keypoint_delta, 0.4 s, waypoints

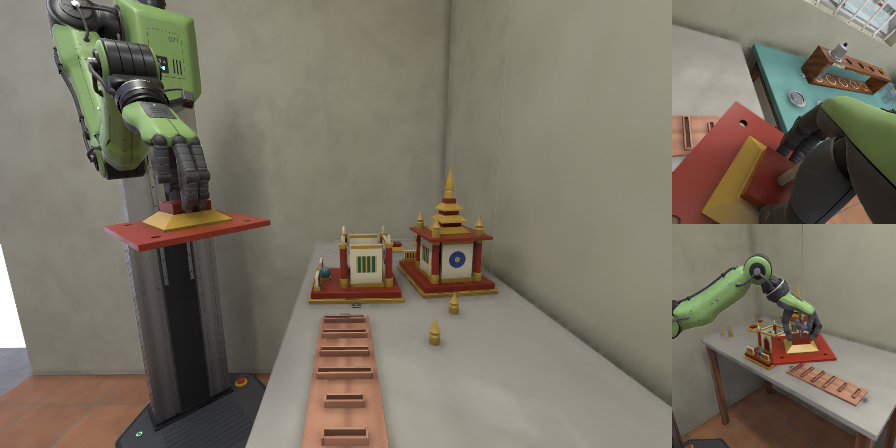R -218 42 432, 0 100 1, 74 1 -67, 46, tips 16 16 124, 24 78 125, 6 78 125, -10 35 64. Base. Camera 354, -1 19 98, 100 3 0

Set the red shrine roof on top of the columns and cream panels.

R501499499510501491488501510t502526494i499486498m500487497r500500500 B441500500
